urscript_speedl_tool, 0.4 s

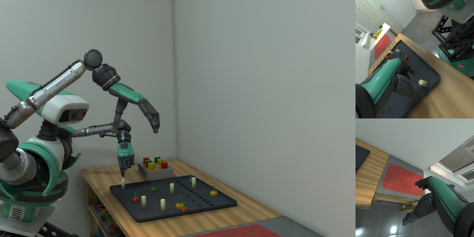R -128 187 1193, 0 100 0, 100 0 3, 96, tips 15 -12 123, 21 106 124, 4 106 125, -13 107 122, -28 104 102. L -266 499 1897, 1 100 1, -13 -1 99, 18, tips 15 -24 125, 15 -70 125, 7 -44 74, -10 -40 66, -21 -39 59. Base. Camera 579, 0 13 99, 100 3 0

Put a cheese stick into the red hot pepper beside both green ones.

speedl(in_tool([0.000, 0.000, 0.000, 0.00, 0.00, 0.00]), a=5) # right
rq_move(0) # right
set_thumb([0.000, 0.000, 0.000]) # right
set_index([0.000, 0.000, 0.000]) # right
set_middle([0.000, 0.000, 0.000]) # right
set_ring([0.000, 0.000, 0.000]) # right
set_little([0.000, 0.000, 0.000]) # right
speedl(in_tool([0.001, 0.001, 0.022, 0.01, 0.01, 0.01]), a=5) # left
rq_move(206) # left
set_thumb([0.000, 0.000, 0.000]) # left
set_index([0.000, 0.000, 0.000]) # left
set_middle([0.000, 0.000, 0.000]) # left
set_ring([0.000, 0.000, 0.000]) # left
set_little([0.000, 0.000, 0.000]) # left
set_base([0.000, 0.000, 0.000])
